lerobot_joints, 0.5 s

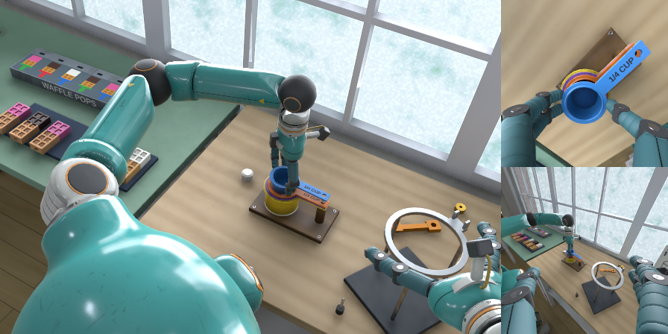R joints 46 69 46 135 -64 89 -75, 293 -226 409, 57 73 -37, 81 -57 11, 126, tips 0 -75 146, 12 74 147, -12 74 147. L joints 86 56 -58 102 -92 100 -58, 475 170 102, 3 4 -100, -53 -85 -4, 59, tips 0 39 145, 12 -38 146, -12 -37 146. Torso joints 468. Base. Camera -198 -360 988, 51 48 -71, 72 -69 5
{"right_j1.pos": 45.5, "right_j2.pos": 69.2, "right_j3.pos": 45.9, "right_j4.pos": 135.4, "right_j5.pos": -63.7, "right_j6.pos": 89.1, "right_j7.pos": -74.8, "right_grip.pos": 100, "right_thumb_x.pos": 0.0, "right_thumb_y.pos": -74.9, "right_thumb_z.pos": 145.6, "right_index_x.pos": 11.5, "right_index_y.pos": 73.6, "right_index_z.pos": 146.7, "right_middle_x.pos": -11.5, "right_middle_y.pos": 73.6, "right_middle_z.pos": 146.7, "left_j1.pos": 86.1, "left_j2.pos": 56.2, "left_j3.pos": -58.2, "left_j4.pos": 102.3, "left_j5.pos": -92.1, "left_j6.pos": 99.8, "left_j7.pos": -58.3, "left_grip.pos": 47, "left_thumb_x.pos": 0.0, "left_thumb_y.pos": 38.9, "left_thumb_z.pos": 145.2, "left_index_x.pos": 11.5, "left_index_y.pos": -37.5, "left_index_z.pos": 146.5, "left_middle_x.pos": -11.5, "left_middle_y.pos": -37.0, "left_middle_z.pos": 146.3, "t1.pos": 467.8, "forward.pos": 0.0, "left.pos": 0.0, "turn_left.pos": 0.0}

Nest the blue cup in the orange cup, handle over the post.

{"right_j1.pos": 45.5, "right_j2.pos": 69.2, "right_j3.pos": 45.9, "right_j4.pos": 135.4, "right_j5.pos": -63.7, "right_j6.pos": 89.2, "right_j7.pos": -74.8, "right_grip.pos": 100, "right_thumb_x.pos": 0.0, "right_thumb_y.pos": -74.9, "right_thumb_z.pos": 145.6, "right_index_x.pos": 11.5, "right_index_y.pos": 73.6, "right_index_z.pos": 146.8, "right_middle_x.pos": -11.5, "right_middle_y.pos": 73.6, "right_middle_z.pos": 146.8, "left_j1.pos": 85.3, "left_j2.pos": 55.4, "left_j3.pos": -59.3, "left_j4.pos": 102.1, "left_j5.pos": -93.5, "left_j6.pos": 99.3, "left_j7.pos": -58.1, "left_grip.pos": 35, "left_thumb_x.pos": 0.0, "left_thumb_y.pos": 29.9, "left_thumb_z.pos": 144.2, "left_index_x.pos": 11.5, "left_index_y.pos": -29.7, "left_index_z.pos": 145.5, "left_middle_x.pos": -11.5, "left_middle_y.pos": -29.9, "left_middle_z.pos": 145.4, "t1.pos": 467.8, "forward.pos": 0.0, "left.pos": 0.1, "turn_left.pos": 0.0}
